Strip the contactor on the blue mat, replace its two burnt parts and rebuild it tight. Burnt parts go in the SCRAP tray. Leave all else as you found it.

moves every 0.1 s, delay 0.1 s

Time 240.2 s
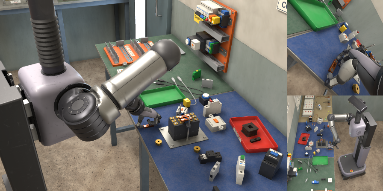C534 R505700488500600500595500533032t513509591i513570592m506537562r492534555e515598445

hold
R499501500t501505499i500495499
hold
R500501500
R500501500t500504500i500500501
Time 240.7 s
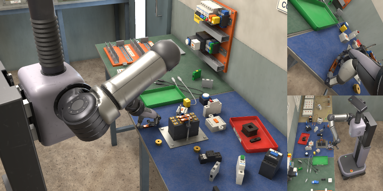C534 R505700488500600500595500533028t513512591i513567591m506537562r492534555e515599445

Rt499502500i500497500
Rt500505499i501495499m500500498r500500498
Rt500507499i501492498m500500497
R499499500t501507499r500500497
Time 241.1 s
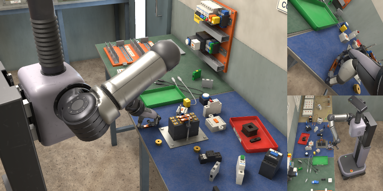C534 R505700488500600500595500533025t513513590i513566591m506537561r492534554e515599445

R499489500t501507499m500500497
R501476500r500500498
R509461498i501493499m500500497r500500498
R518451495r500500498
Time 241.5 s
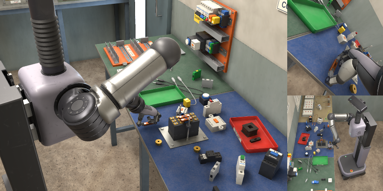C534 R505695488500600500595500533025t513514590i513565591m506537558r492534552e515596444

R527448493
R533450491m500500498r500500498e505469453
R535454491e504475453
R536459491e503481456
